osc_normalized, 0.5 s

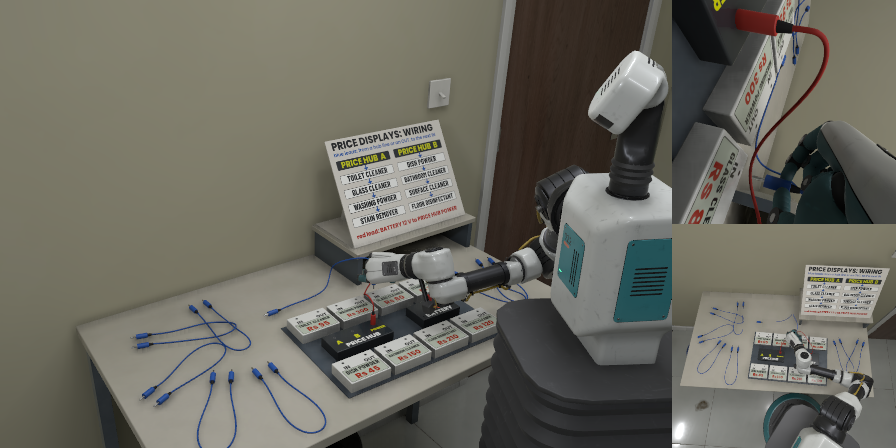R 357 -479 77, 14 -84 -53, 99 14 5, 1, tips 18 34 106, 19 56 108, 6 45 63, -10 43 56, -22 42 51. Base. Camera 565 958 899, -7 -90 -42, -100 7 2

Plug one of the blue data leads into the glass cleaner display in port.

[-0.001, -0.001, -0.090, 0.000, 0.000, 0.000, 1.00, 0.000, 0.000, 0.000, 0.000, 0.000, 0.000, 0.000, 0.000, 0.000, 0.000, 0.000, 0.000, 0.000, 0.000, 0.000, 0.000, 0.000, 0.000]
